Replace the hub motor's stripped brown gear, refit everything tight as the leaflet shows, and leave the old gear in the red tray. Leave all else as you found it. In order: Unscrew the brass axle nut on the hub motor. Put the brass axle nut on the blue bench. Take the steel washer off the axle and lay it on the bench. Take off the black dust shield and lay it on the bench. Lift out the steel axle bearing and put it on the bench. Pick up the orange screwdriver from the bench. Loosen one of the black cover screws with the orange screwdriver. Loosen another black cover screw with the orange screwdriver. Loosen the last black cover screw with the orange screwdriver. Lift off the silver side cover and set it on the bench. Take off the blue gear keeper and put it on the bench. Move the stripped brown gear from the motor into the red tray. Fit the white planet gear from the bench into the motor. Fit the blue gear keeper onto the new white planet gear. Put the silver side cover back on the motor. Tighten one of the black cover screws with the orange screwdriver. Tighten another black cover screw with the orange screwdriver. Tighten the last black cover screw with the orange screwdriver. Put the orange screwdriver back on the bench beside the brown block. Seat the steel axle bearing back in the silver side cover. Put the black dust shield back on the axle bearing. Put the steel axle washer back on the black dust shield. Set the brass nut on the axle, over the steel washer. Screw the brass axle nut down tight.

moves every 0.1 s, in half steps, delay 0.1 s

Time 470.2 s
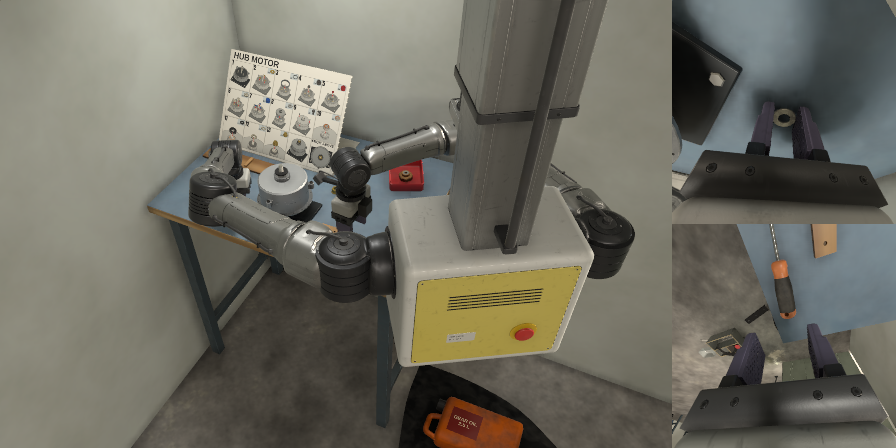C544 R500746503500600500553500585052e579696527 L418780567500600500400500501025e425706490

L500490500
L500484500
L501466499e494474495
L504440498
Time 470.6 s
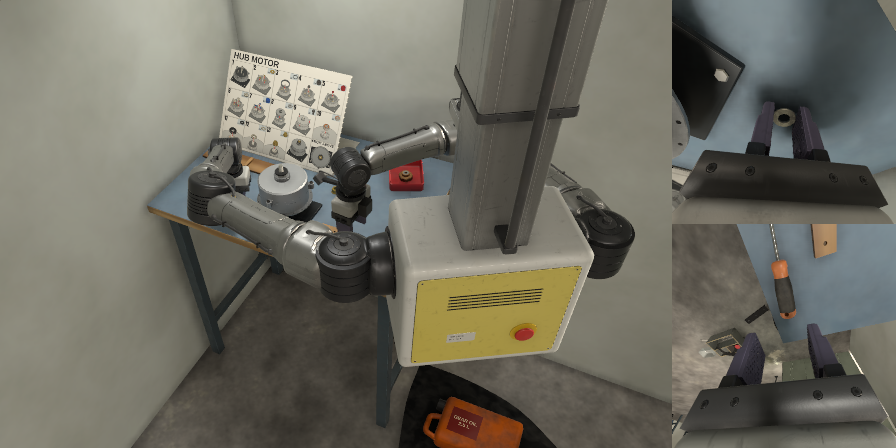C544 R500746503500600500553500585052e579696527 L418776567500600500400500501025e424704489

L513416498
L525404496
L541398491
L555402487e489450482
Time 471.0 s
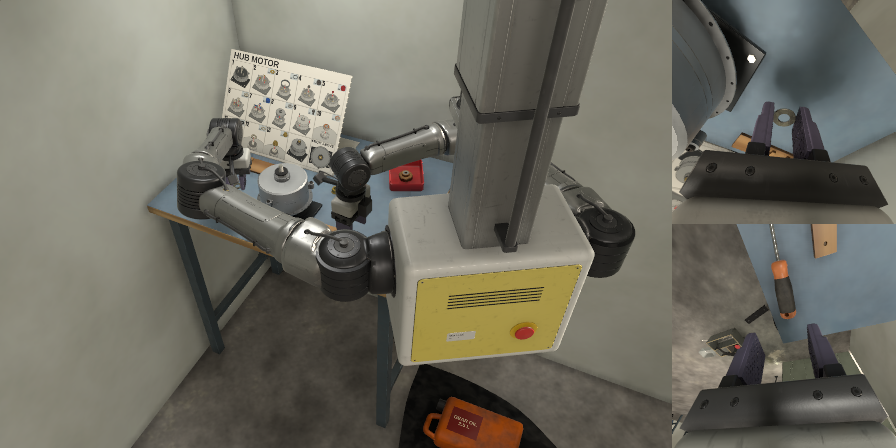C544 R500746503500600500553500585052e578695527 L423757566500600500400500501025e421694485

L567410485e494450486
L577420484
L588430480
L595444478
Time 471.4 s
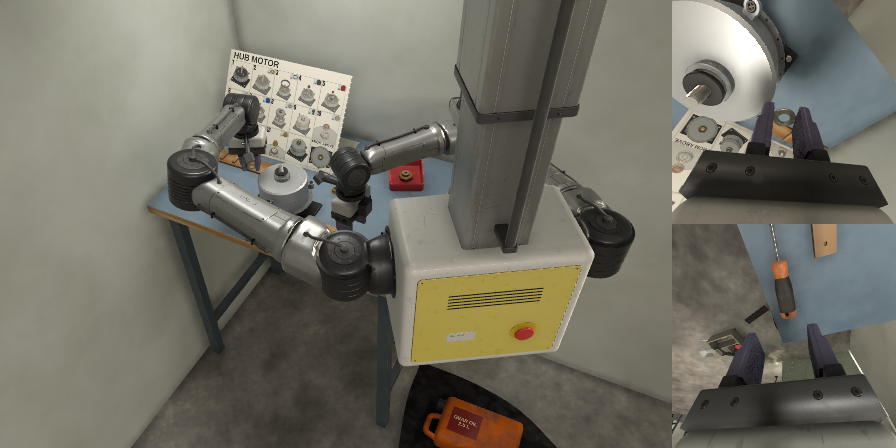C544 R500746504500600500553500585052e579695527 L438739562500600500400500501025e419686483

L590466482
L573490485
L546508491
L521512495
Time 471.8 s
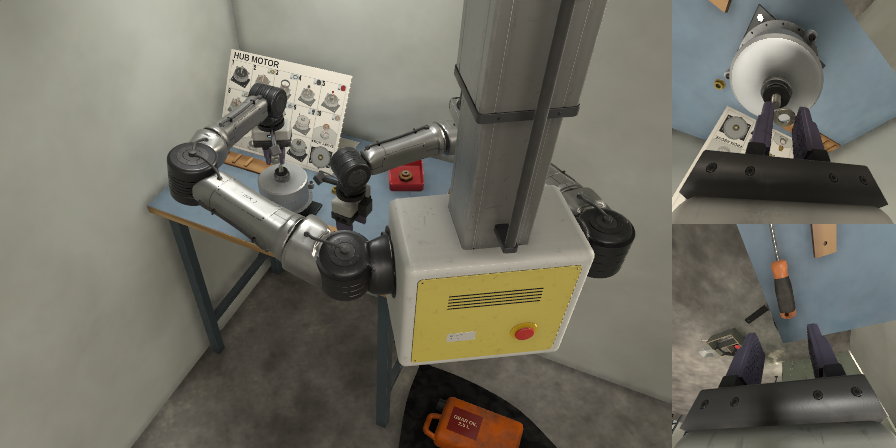C544 R500746504500600500553500585052e578695527 L453736559500600500400500501025e421684484

L504508498
hold
hold
hold
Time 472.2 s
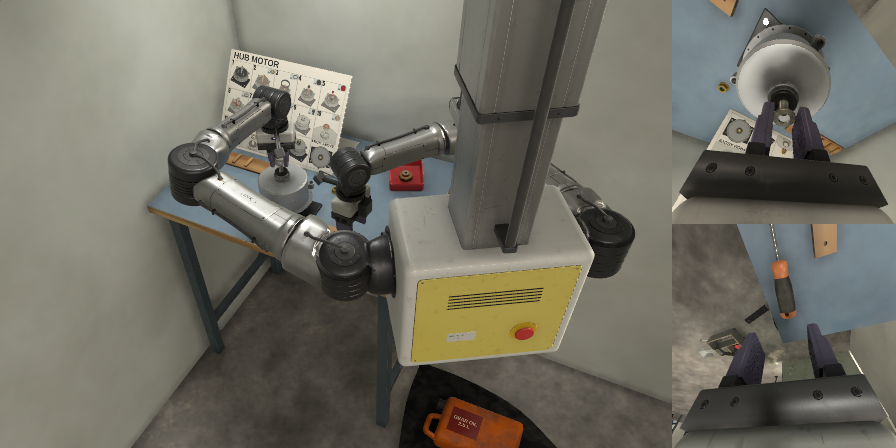C544 R500746503500600500553500585052e578695527 L454737558500600500400500501025e421684484

L500510500
L500518500e501498501
L500516500e501498501
L501508501
hold
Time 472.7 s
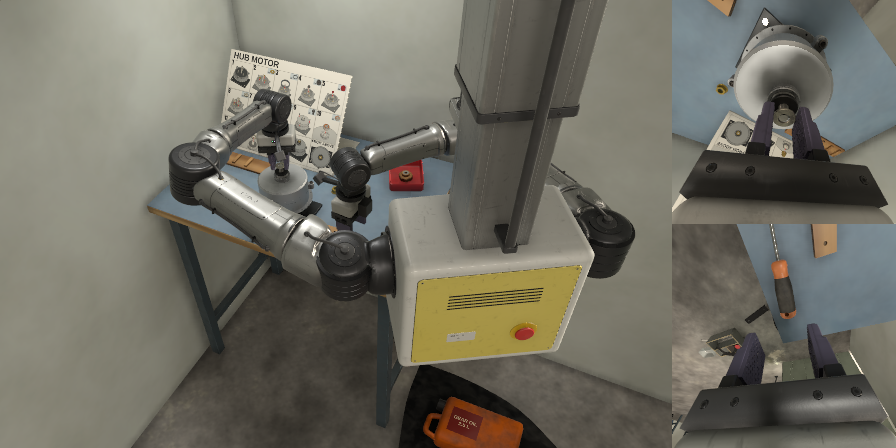C544 R500746503500600500553500585052e578696527 L454739559500600500400500501025e421684484

hold
hold
L500510500
L499520499
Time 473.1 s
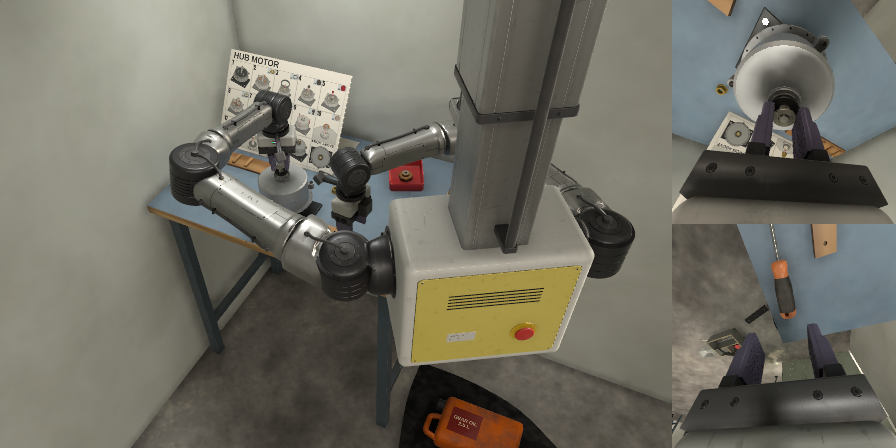C544 R500746504500600500553500585052e578696527 L454740559500600500400500501025e421685484

L499520499
L500510500
L500504500
hold
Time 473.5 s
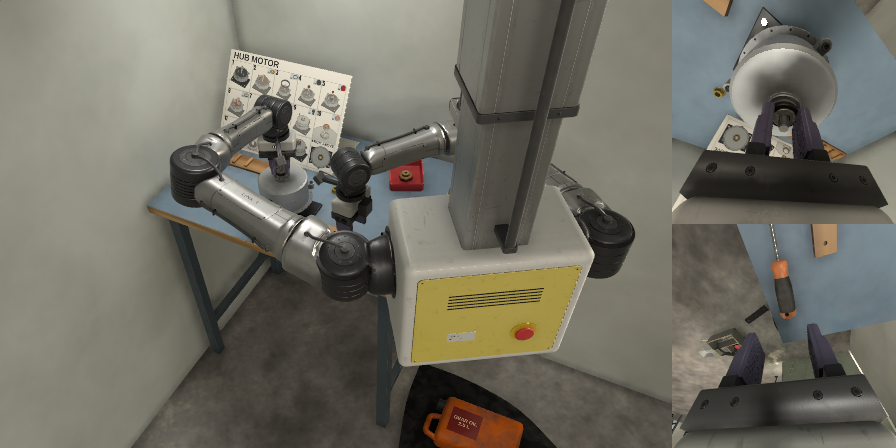C544 R500746504500600500553500585052e578696527 L454743559500600500400500501025e421686485

hold
hold
hold
hold
L501502499
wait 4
L500502500500502500510
L500502500500502500509
L500502500500500500500
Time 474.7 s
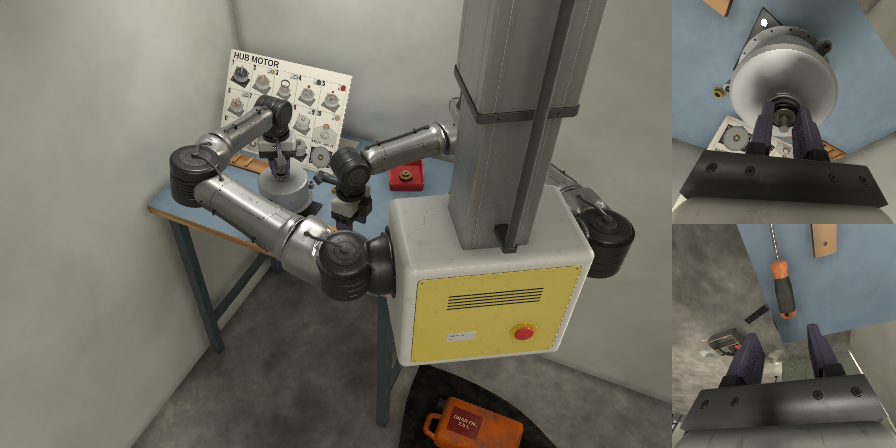C544 R500746504500600500553500585052e578696527 L454743558500600500400500502025e421686484

hold
hold
hold
L500496500
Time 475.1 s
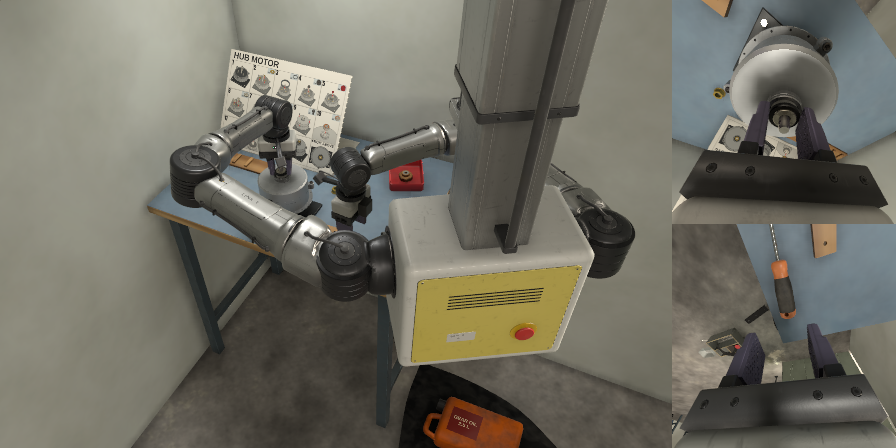C544 R500746503500600500553500585052e578696527 L454743558500600500400500502034e421686485

L500490500
L500478500
L500468500
L506464503500486500496
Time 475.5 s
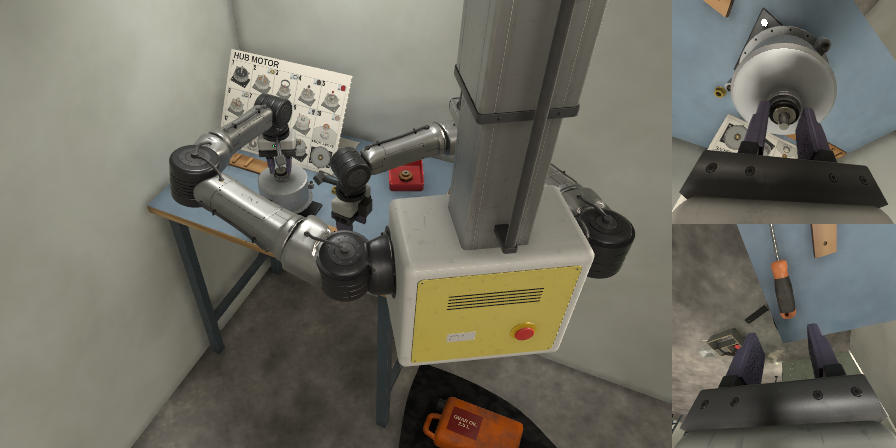C544 R500746503500600500553500585052e578696527 L454740558500600500400500502034e421685484

L516466509500460500500
L536478520500436500500e524478527
L560498533500416500500
L573520542500410500500
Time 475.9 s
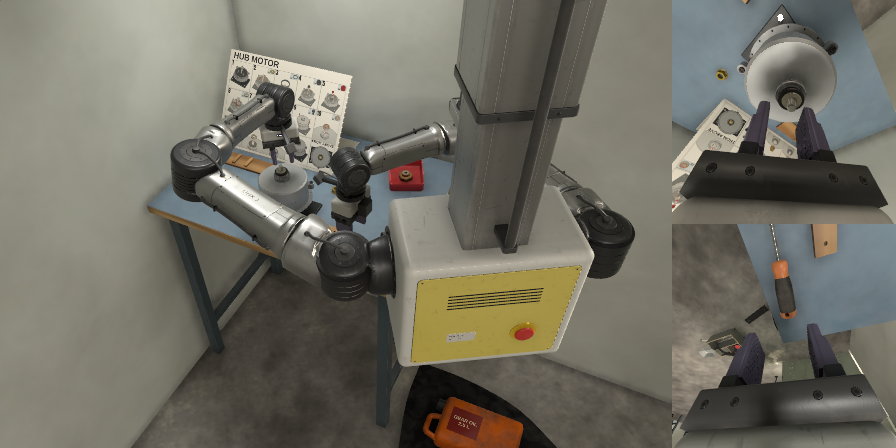C544 R500746503500600500553500585052e578695527 L461735562500600500408500460030e425681489

L577538543500410500500
L576550542500414500500
L571560538500420500500e555516553
L564568534500426500500
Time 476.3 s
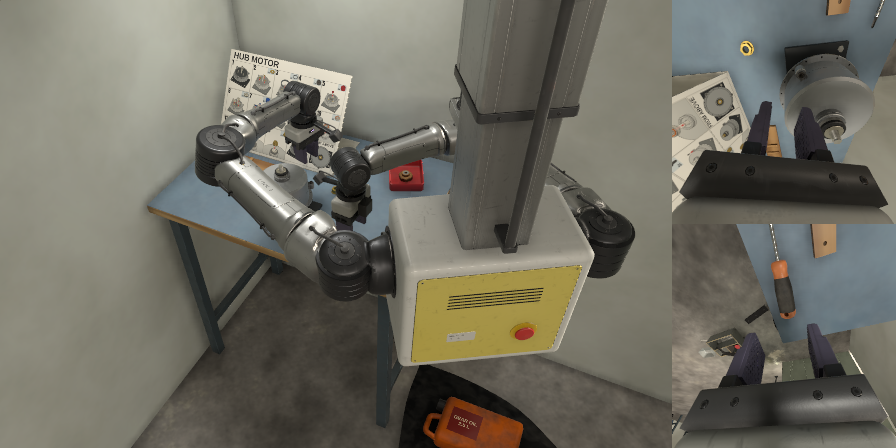C544 R500746504500600500553500585052e578696527 L475743570500600500443500418030e437684501

L558574531500430500500
L548582527500436500500
L538588521501442501500
L525582514503452500500e531540523
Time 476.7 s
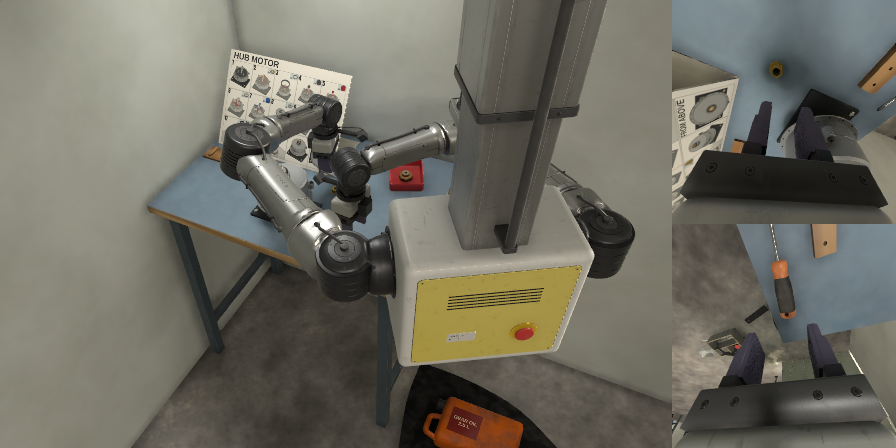C544 R500746504500600500553500585052e578696527 L486759576500600499488499401030e447693510

L513568506503466500500e520528513
L504546501500480500500
L499526501500492500500
L500512500
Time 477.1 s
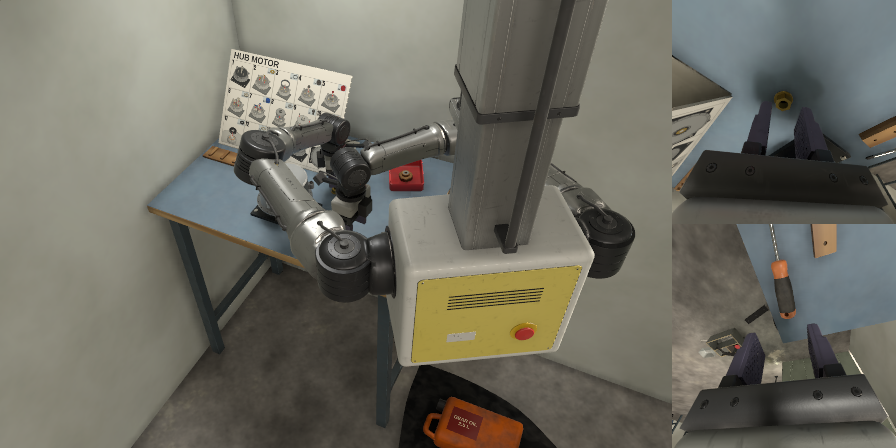C544 R500746503500600500553500585052e578696527 L489772577500600499510500401030e450697512

hold
hold
hold
L499512501
L499526501
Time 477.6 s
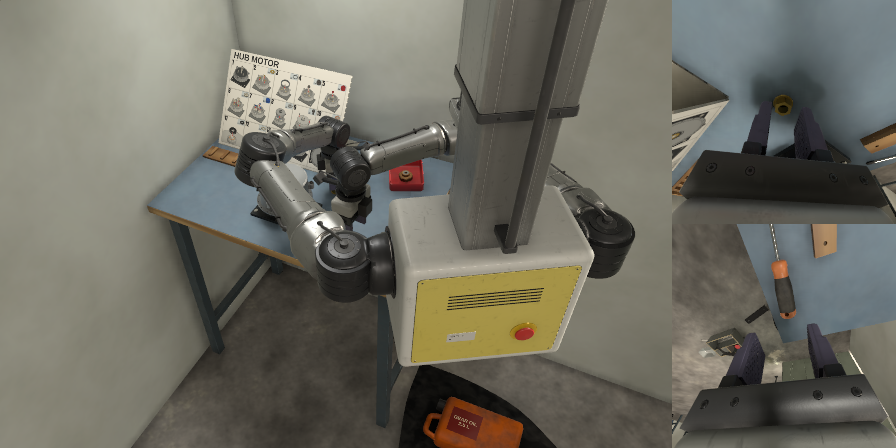C544 R500746503500600500553500585052e578696527 L489773577500600500510500401030e450698512

L500530500
L500522500
L500514500
L500508500
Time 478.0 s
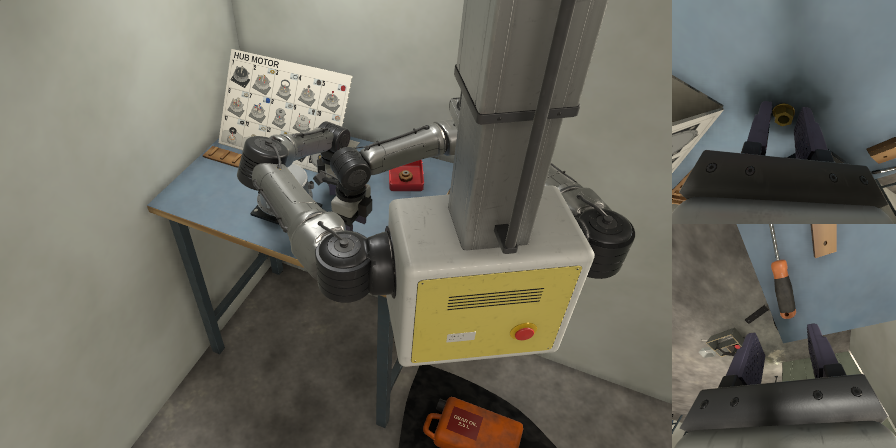C544 R500746503500600500553500585052e579696527 L489778577500600500510500401030e451701512

hold
hold
hold
L500500500500500500470
hold
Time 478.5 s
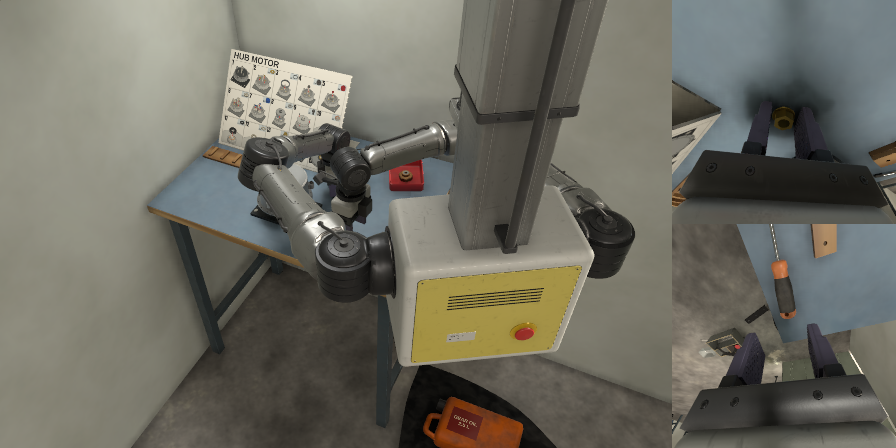C544 R500746503500600500553500585052e578696527 L489779577500600500510500401030e451702512

hold
hold
hold
hold
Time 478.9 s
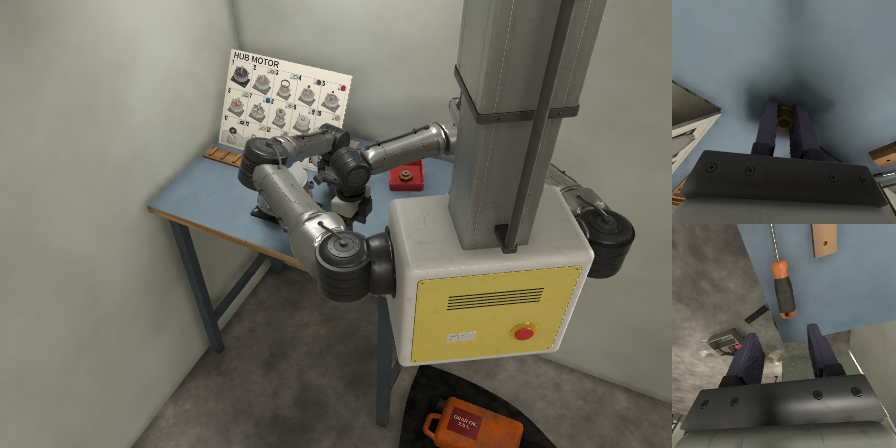C544 R500746503500600500553500585052e578696527 L489779577500600500510500401018e451702512

L500498500
L500494500
L499488501
L499484501
L499470499500496500500
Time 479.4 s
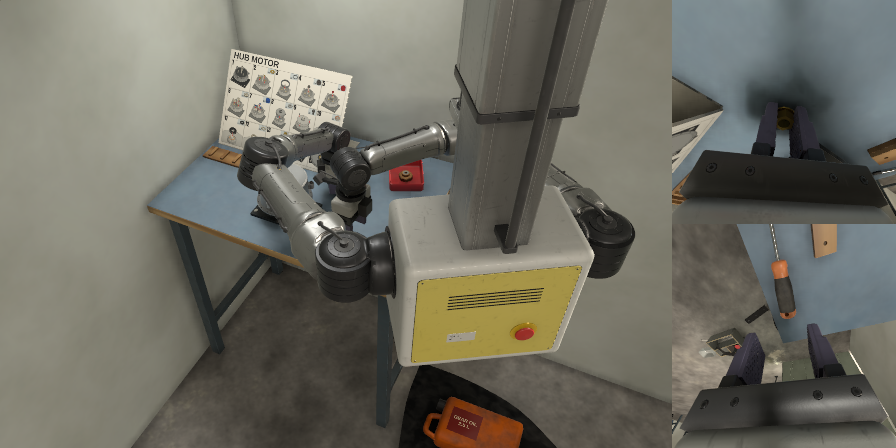C544 R500746503500600500553500585052e578696527 L489777578500600500510500401018e451701512

L496448496500492500500
L484426491500486500500e477454487
L470414486500482500500e465446476
L459412479500480500500e459448471
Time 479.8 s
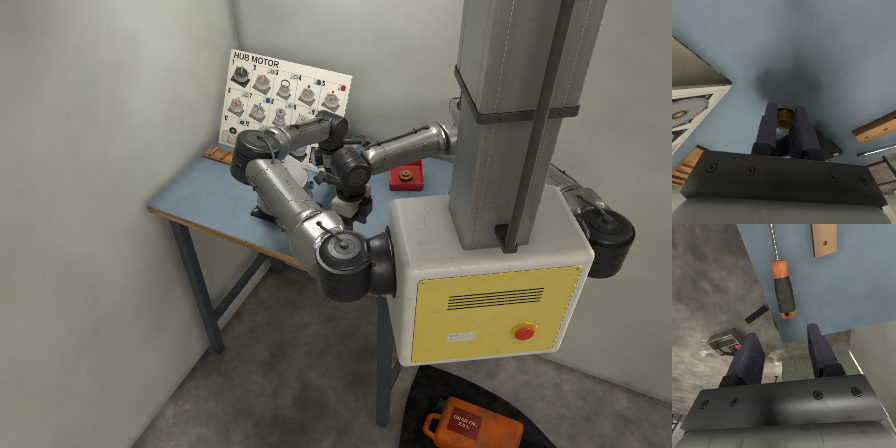C544 R500746504500600500553500585052e579695527 L486763576500600501519501402018e446692509

L452416473499478499500e454454464
L446420470499478499500e453454457
L440424467500476500500
L435428465499474501500
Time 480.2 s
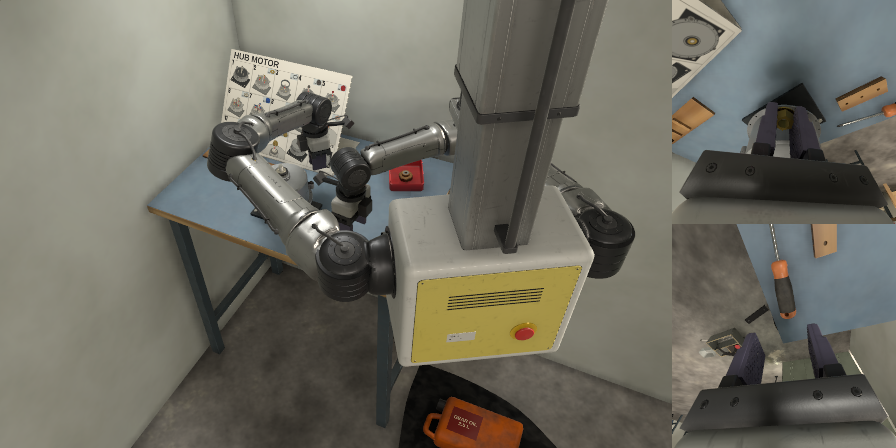C544 R500746503500600500553500585052e579696527 L475746570500600501535500406018e435682500

L432434462499472501500
L430442461500470500500
L429456459500470500500
L439478466499472499500
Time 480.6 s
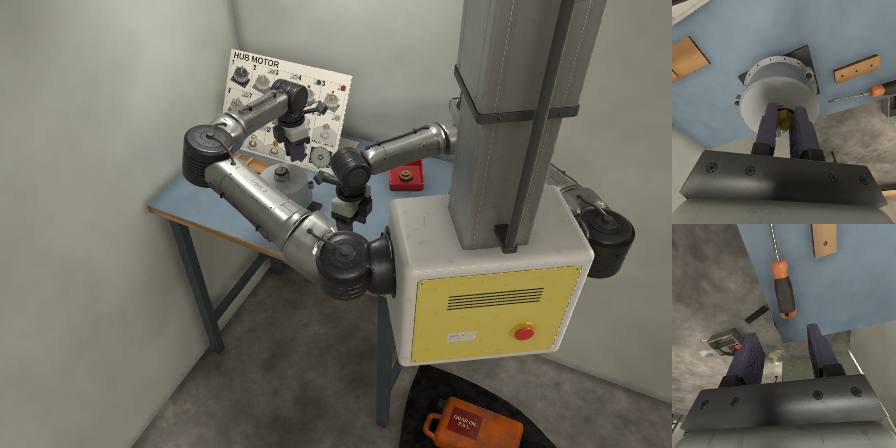C544 R500746504500600500553500585052e579696527 L460734562500600501554501416018e425678488

L458504475499474499500
L480516487499482501500e489500485
L493516496
L499508501
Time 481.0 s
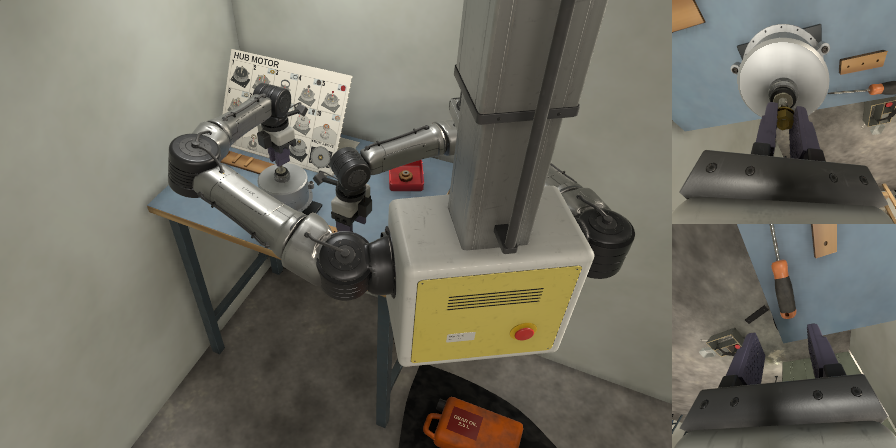C544 R500746503500600500553500585052e579696527 L454735558500600500565500424018e422678484

hold
hold
hold
L500508500
L500516500
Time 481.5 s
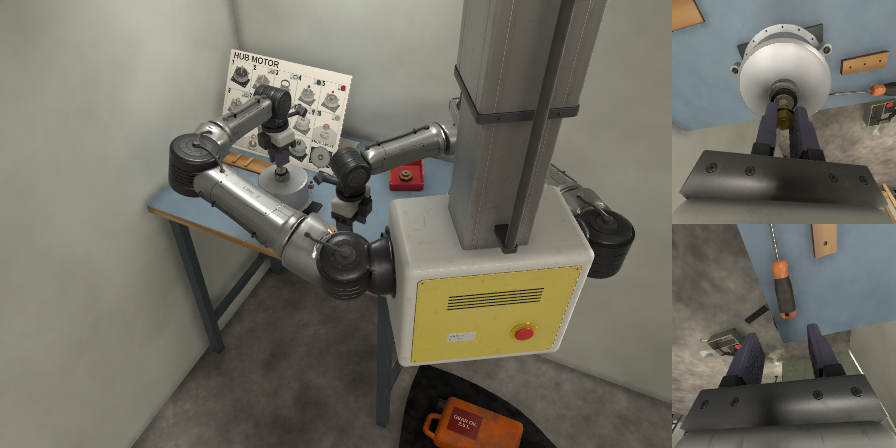C544 R500746504500600500553500585052e578696527 L454736558500600500565500424018e422679484

L500516500
L500510500
hold
hold
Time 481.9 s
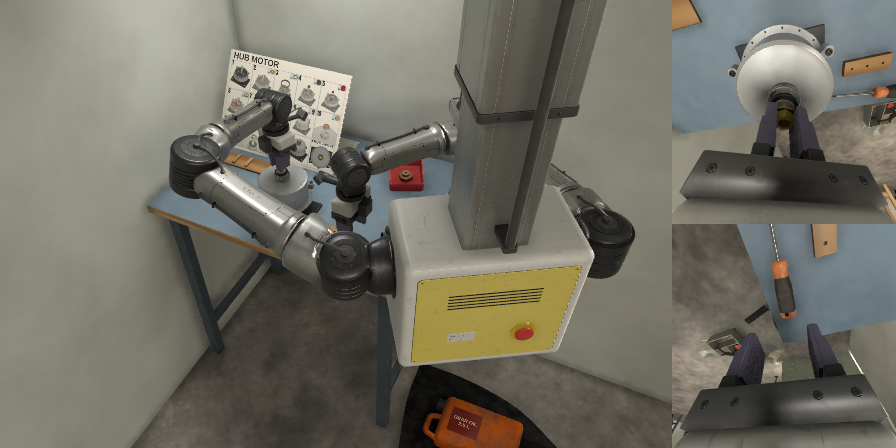C544 R500746503500600500553500585052e578696527 L454739558500600500565500424018e422680484

hold
L500506500
L500510500
L500510500
L500506500500508500500
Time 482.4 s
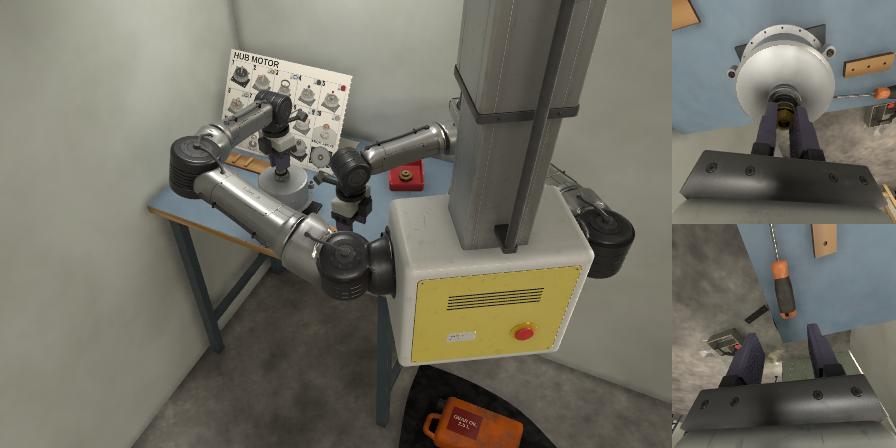C544 R500746503500600500553500585052e579696527 L454740558500600500564500424018e422681485

L500504500501548499500
L500504500500590500500e499504499
L500502500500614500500
L500502500500620500500
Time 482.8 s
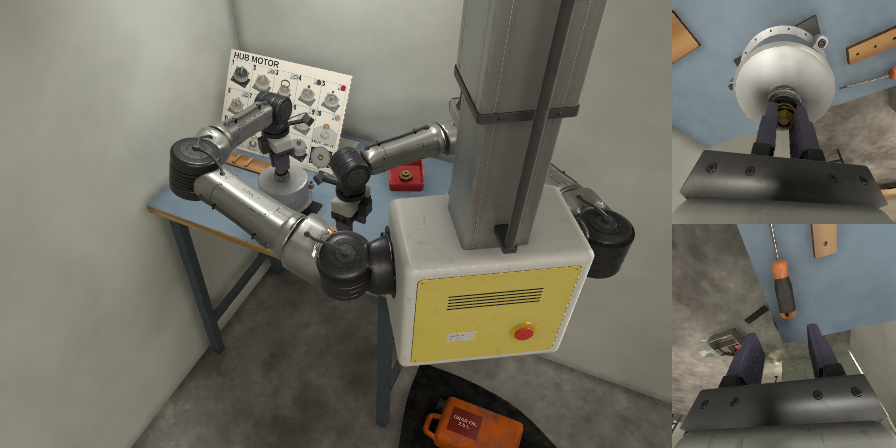C544 R500746504500600500553500585052e578696527 L454740558500600500527500404018e422681484

L500502500500620500500e497506497
L500502500500620500500
L500502500500620500500
L500502500500620500500e499506499
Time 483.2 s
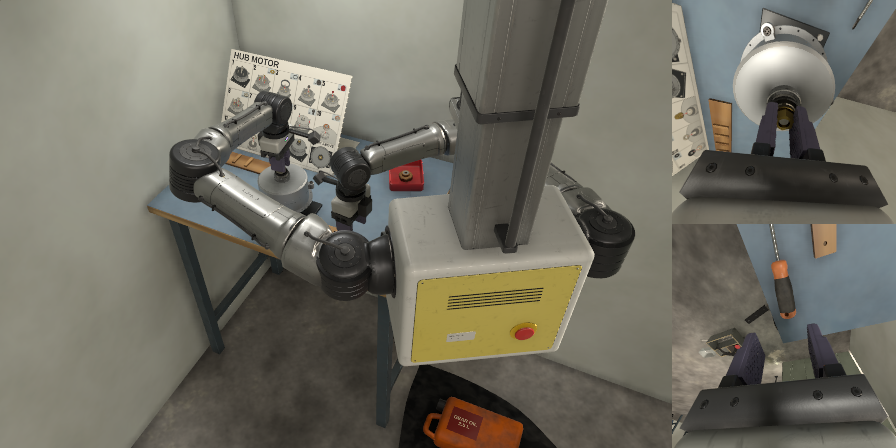C544 R500746504500600500553500585052e578695527 L454740558500600500444500417018e421683484

L500502500500618500500
L500502500500618500500
L500502500500618500500e499504499
L500502500500620500500
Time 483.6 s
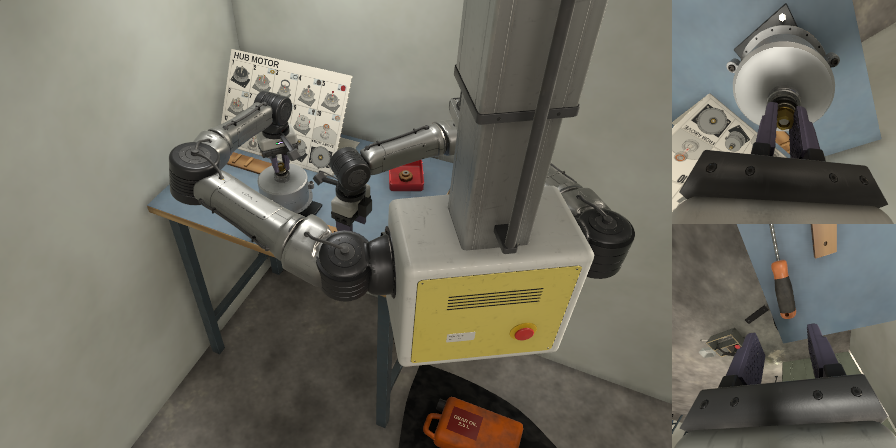C544 R500746504500600500553500585052e578696527 L454740558500600500400500499018e421684484

L500502500500620500500
L500502500500618500500e499504499
L500502500500620500500
L500502500500620500500
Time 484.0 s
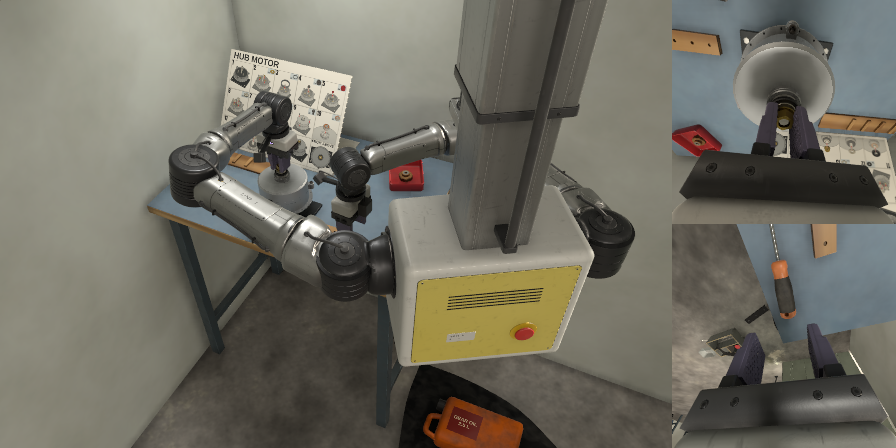C544 R500746504500600500553500585052e578695527 L454740558500600500427500568018e421685484

L500500500500620500500e500502500
L500500500500618500500
L500500500500618500500
L500500500500618500500e499506499
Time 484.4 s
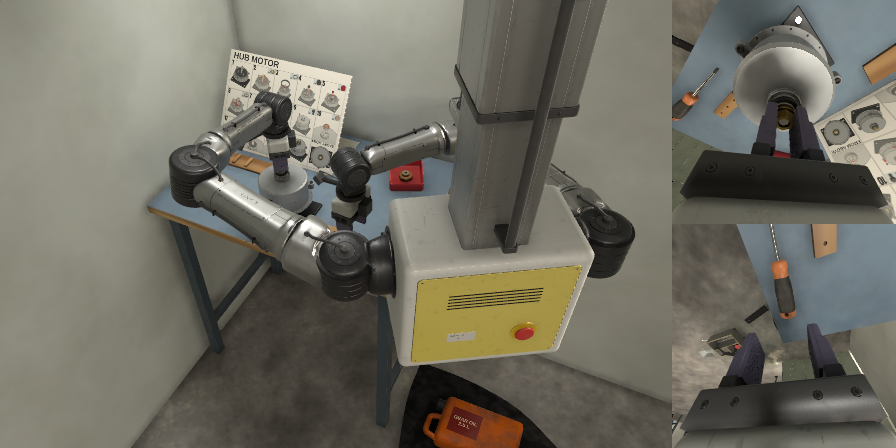C544 R500746503500600500553500585052e578696527 L454740558500600500504500600018e421687484

L500500500500620500500
L500500500500620500500e500500500
L500500500500620500500
L500500500500618500500
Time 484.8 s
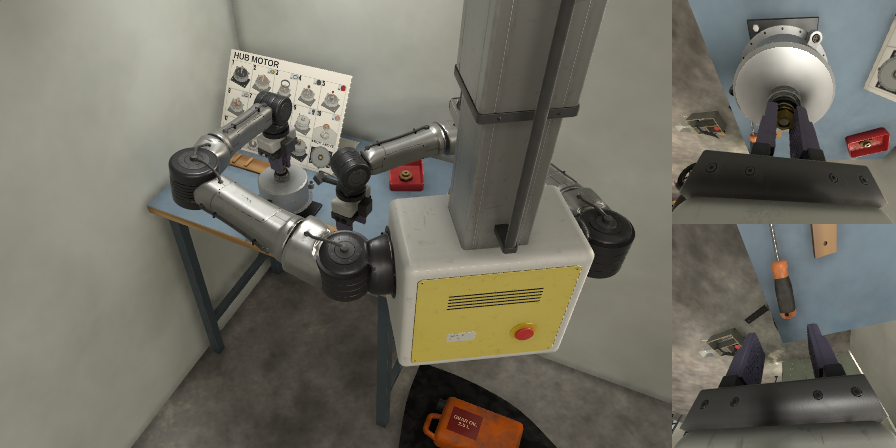C544 R500746503500600500553500585052e578695527 L454740558500600500579500562018e420687484

L500500500500620500500e500502500
L500500500500610500500
L500500500500572500500
hold
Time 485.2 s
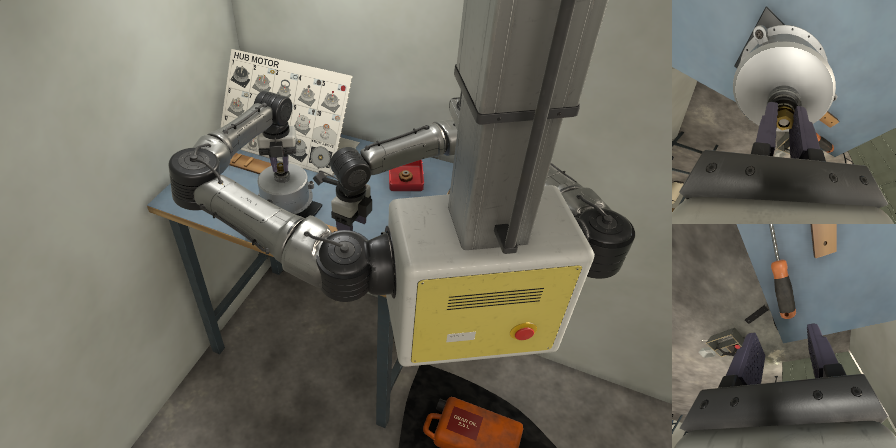C544 R500746503500600500553500585052e578696527 L454740558500600500599500486018e420688484

hold
L500500500500500500500
hold
L500500500500502500510
L500500500500500500509
hold
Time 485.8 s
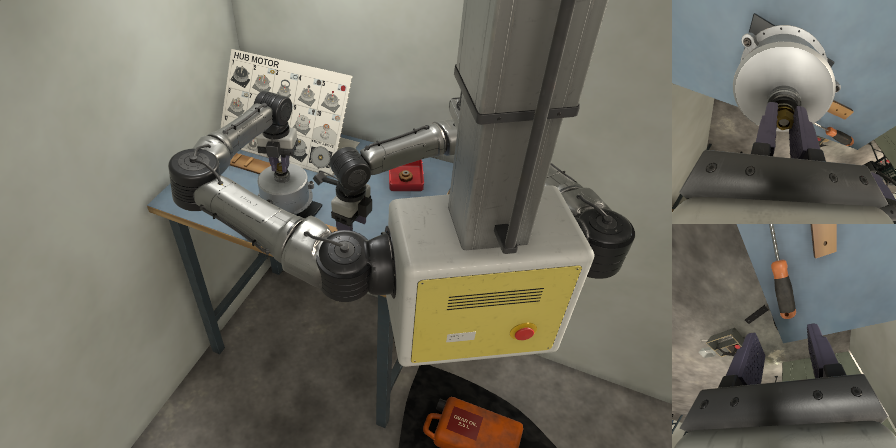C544 R500746503500600500553500585052e578696527 L454740558500600500598500480018e420688484

hold
hold
hold
L500500500500492500500
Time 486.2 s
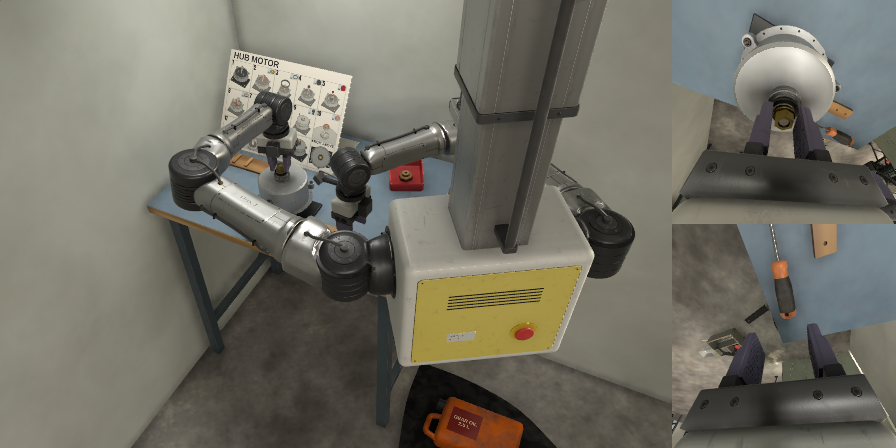C544 R500746503500600500553500585052e578696527 L454740558500600500598500481027e420688484

L500500500500452500500
L500500500500408500500e501494501
L500500500500386500500
L500498500500380500500
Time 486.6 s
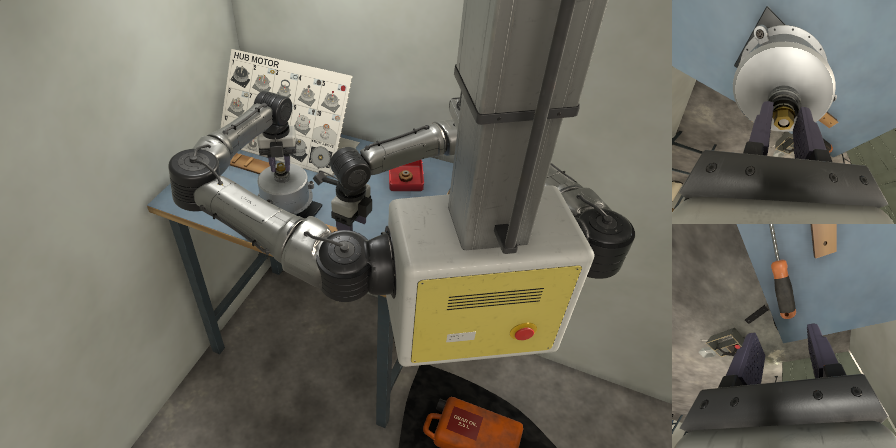C544 R500746503500600500553500585052e578696527 L454741558500600500597500525027e420687484

L500500500500380500500e501492501
L500500500500380500500
L500500500500380500500
L500500500500378500500e501496501
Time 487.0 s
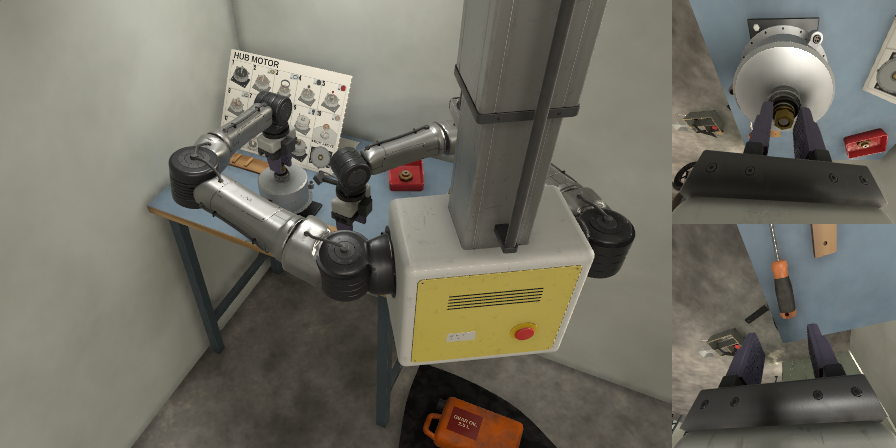C544 R500746504500600500553500585052e578695527 L454740558500600500544500590027e420687484

L500500500500378500500
L500500500500380500500
L500500500500380500500e501494501
L500500500500380500500
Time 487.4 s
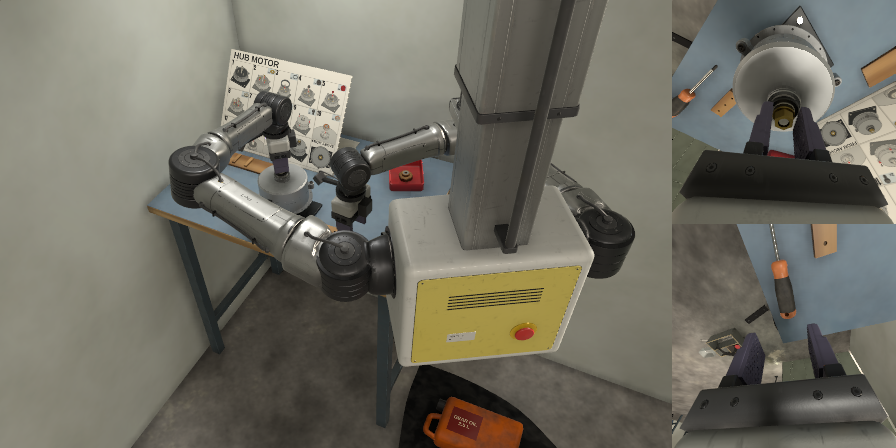C544 R500746503500600500553500585052e578696527 L454741558500600500459500591027e421686484

L500498500500380500500e503490503
L499500499500380500500
L500500500500380500500
L500500500500380500500e501494501
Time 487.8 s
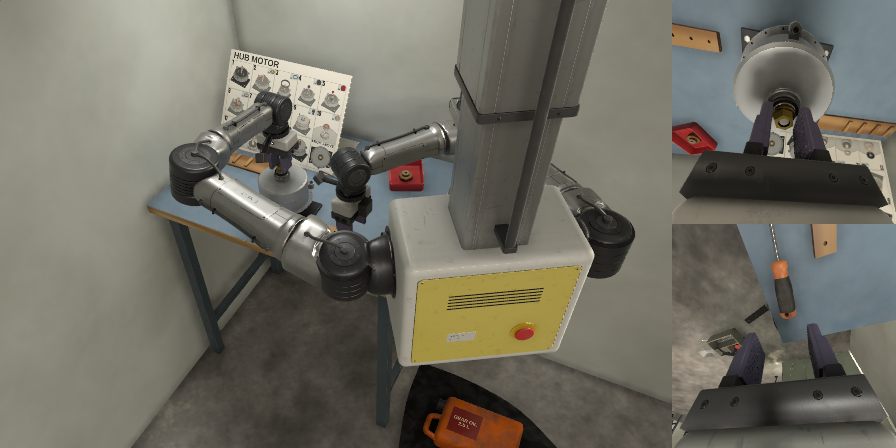C544 R500746504500600500553500585052e578696527 L454740558500600500404500527027e421685484

L500500500500380500500
L500500500500378500500e501490499
L500502500500380500500
L500500500500380500500
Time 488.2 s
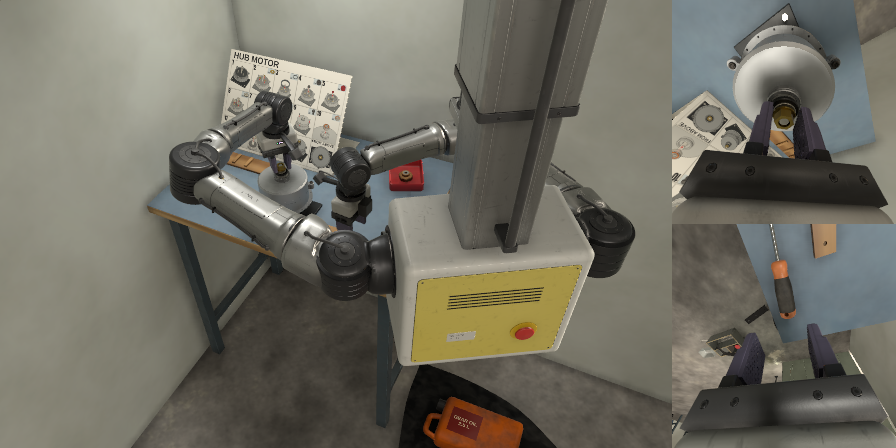C544 R500746504500600500553500585052e578696527 L454741558500600500417500444027e421683484

L500498500501380499500e501492501
L500500500501380499500
L500500500500380500500
L500502500500388500500e503494503
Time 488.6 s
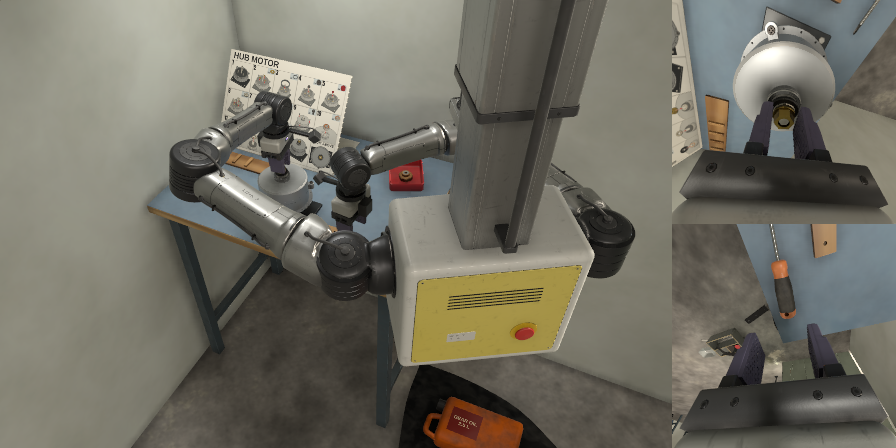C544 R500746504500600500553500585052e578695527 L454740558500600500490500401027e421682484

L500500500500428500500
L500498500500472500500
hold
hold
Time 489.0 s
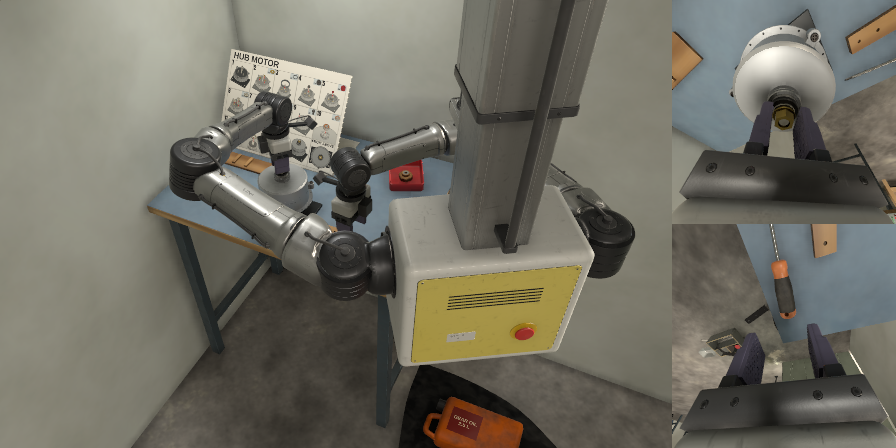C544 R500746503500600500553500585052e578696527 L454740558500600500533500405027e422681484

L500500500500500500473
hold
hold
hold
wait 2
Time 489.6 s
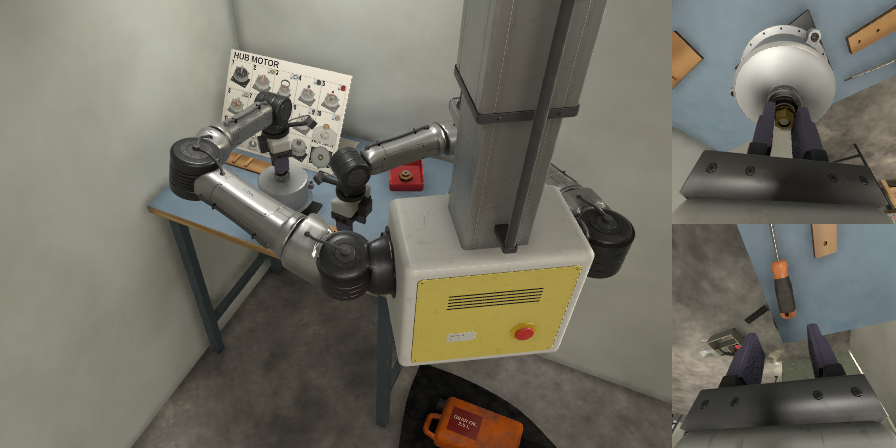C544 R500746503500600500553500585052e578696527 L454740558500600500533500405019e422681484

L500500500500508500500
L500500500500548500500
L500500500500594500500e499504499
L500500500500616500500
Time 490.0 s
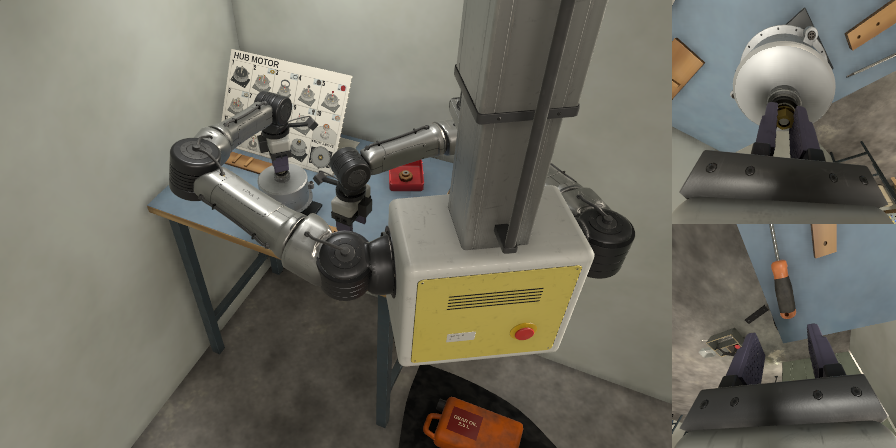C544 R500746503500600500553500585052e578696527 L454740558500600500510500401018e421682484

L500500500500620500500
L500500500500620500500e499504499
L500500500500620500500
L501500499500620500500
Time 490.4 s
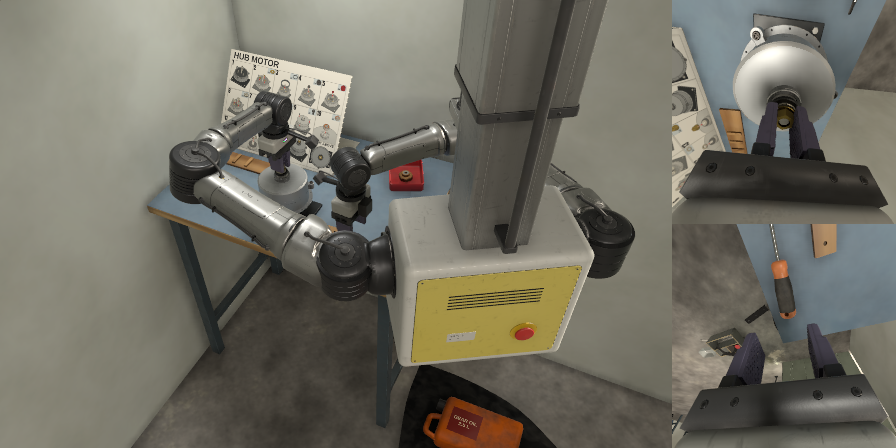C544 R500746504500600500553500585052e578696527 L454740558500600500431500428018e421683484

L501500499500622500500e499502499
L501500499500622500500
L500500500500620500500
L500500500500620500500
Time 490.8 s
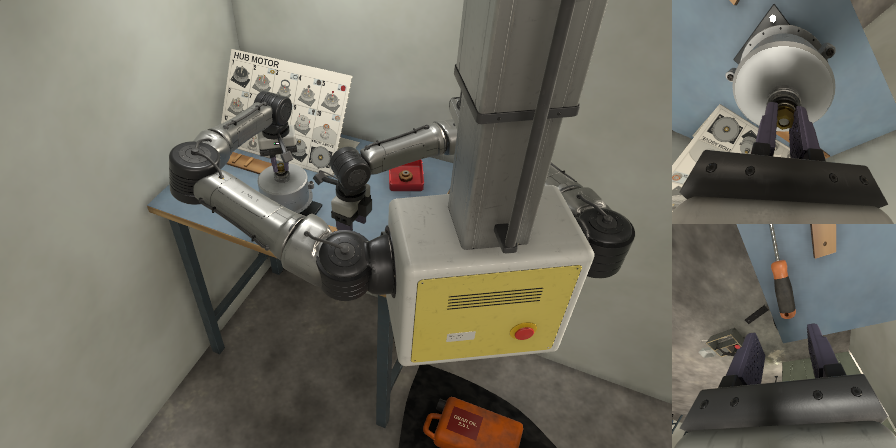C544 R500746504500600500553500585052e578695527 L454740559500600500400500507018e421685484

L500500500500620500500e500502500
L500500500500622500500
L500500500500622500500
L500500500500622500500e499504499
